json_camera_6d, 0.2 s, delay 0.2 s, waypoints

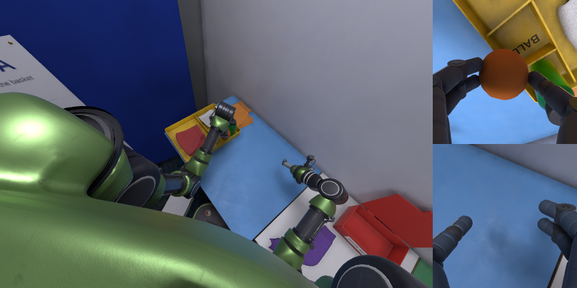R 396 101 725, 26 -19 95, 93 30 -20, 77, tips 0 -48 145, 12 47 147, -12 47 147. L 49 -72 849, 1 56 83, 10 -83 55, 51, tips 0 35 145, 12 -32 146, -12 -35 147. Base. Camera 834, 0 -50 -87
{"right": {"position": [0.396, 0.101, 0.725], "rotation": [0.245, -0.935, -0.256, 0.934, 0.298, -0.195], "gripper": 0.077, "thumb": [0.000, -0.048, 0.145], "index": [0.012, 0.047, 0.147], "middle": [-0.012, 0.047, 0.147]}, "left": {"position": [0.049, -0.072, 0.849], "rotation": [-0.994, -0.079, 0.071, 0.105, -0.827, 0.552], "gripper": 0.051, "thumb": [0.000, 0.035, 0.145], "index": [0.012, -0.032, 0.146], "middle": [-0.012, -0.035, 0.147]}, "base": [0.000, 0.000, 0.000]}

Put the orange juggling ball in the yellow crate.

{"right": {"position": [0.395, 0.102, 0.726], "rotation": [0.239, -0.937, -0.256, 0.936, 0.292, -0.194], "gripper": 0.078, "thumb": [0.000, -0.048, 0.145], "index": [0.012, 0.047, 0.147], "middle": [-0.012, 0.047, 0.147]}, "left": {"position": [0.036, -0.085, 0.872], "rotation": [-0.995, -0.072, 0.070, 0.099, -0.833, 0.545], "gripper": 0.037, "thumb": [0.000, 0.025, 0.143], "index": [0.012, -0.024, 0.145], "middle": [-0.012, -0.026, 0.145]}, "base": [0.000, 0.000, 0.000]}
